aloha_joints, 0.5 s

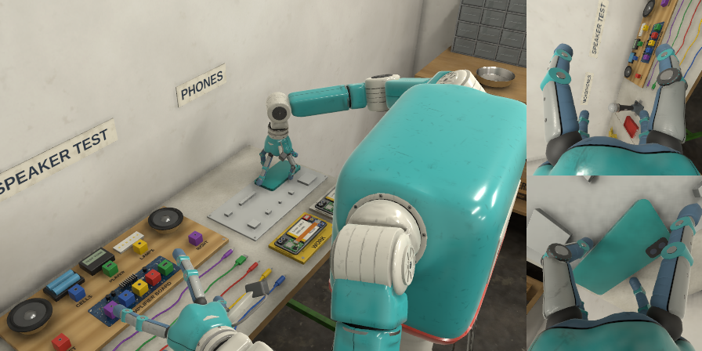R joints 51 48 -55 78 69 -83 41, 518 -323 18, 1 -1 -100, 99 -11 1, 76, tips 0 -45 123, 92 0 112, 0 44 123, -93 0 111. L joints -14 34 81 138 -71 92 -129, 231 468 349, 87 -38 -30, -48 -80 -38, 126, tips 0 73 123, 73 0 123, 0 -73 123, -73 0 123. Torso joints 491. Base. Camera -139 823 902, 43 -70 -56, -86 -52 -2
[-0.247, 0.591, 1.417, 2.410, -1.236, 1.614, -2.248, 1.00, 0.000, 0.073, 0.123, 0.073, 0.000, 0.123, 0.000, -0.073, 0.123, -0.073, 0.000, 0.123, 0.895, 0.845, -0.957, 1.359, 1.200, -1.449, 0.723, 0.61, 0.000, -0.045, 0.123, 0.092, 0.000, 0.112, 0.000, 0.044, 0.123, -0.093, 0.000, 0.111, 0.491, 0.000, 0.000, 0.000]

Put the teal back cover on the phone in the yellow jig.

[-0.247, 0.591, 1.415, 2.411, -1.237, 1.614, -2.247, 1.00, 0.000, 0.073, 0.123, 0.073, 0.000, 0.123, 0.000, -0.073, 0.123, -0.073, 0.000, 0.123, 0.896, 0.845, -0.957, 1.358, 1.200, -1.448, 0.722, 0.46, 0.000, -0.035, 0.122, 0.095, 0.000, 0.110, 0.000, 0.032, 0.122, -0.096, 0.000, 0.108, 0.491, 0.000, 0.000, 0.000]
